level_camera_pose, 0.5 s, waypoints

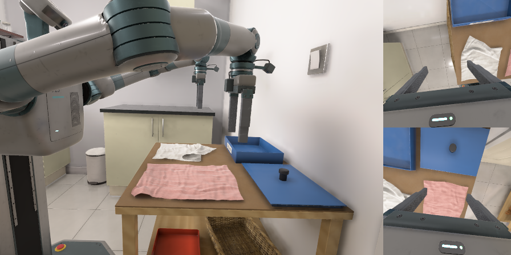R 141 118 583, 0 100 0, 1 0 -100, 128. L 43 73 1078, 0 100 0, 1 0 -100, 128. Base. Camera 278, 1 18 98, 100 -4 0
R535530396500600500501500400128 L511518520500600500501500400128 B500500500

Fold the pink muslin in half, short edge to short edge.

R528534391500600500501500400101 L508525502500600500501500400101
